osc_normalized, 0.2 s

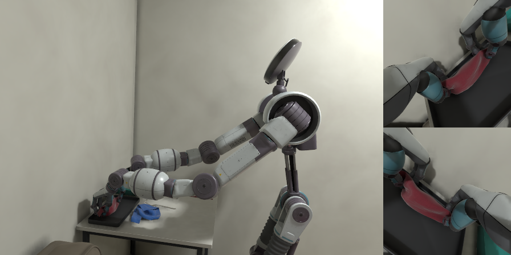R 912 22 32, -1 0 -100, 99 17 -1, 3, tips 21 48 152, 30 72 155, 6 72 154. L 908 190 29, 0 0 -100, -98 21 0, 0, tips 21 -53 151, 30 -71 154, 6 -69 152. Base. Camera 266 1400 704, 16 -98 -14, -98 -17 6

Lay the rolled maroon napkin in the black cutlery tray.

[0.000, 0.000, 0.000, 0.000, 0.000, 0.000, 1.00, -0.001, -0.031, 0.009, 0.004, 0.022, 0.006, -0.001, 0.007, 0.003, 0.000, 0.000, 0.000, 0.000, 0.000, 0.000, 1.00, -0.004, 0.028, 0.009, 0.002, -0.013, 0.006, 0.000, -0.006, 0.001, 0.000, 0.000, 0.000]
